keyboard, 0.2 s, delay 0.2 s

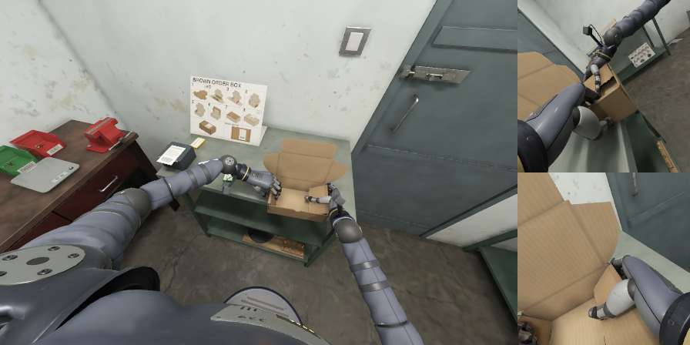R 235 594 402, -56 49 66, 76 -2 65, 80, tips 15 0 125, 21 95 125, 4 94 125, -12 95 121, -28 96 107. L 54 602 383, 41 91 -8, -88 42 21, 16, tips 18 -33 121, 24 -64 126, 4 -64 125, -13 -64 122, -28 -65 110. Base. Head 15 50. Camera 1474, 0 76 65, 100 0 0

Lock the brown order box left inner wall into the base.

R> x1 L> w1 j1 x15 little 0 1 -1
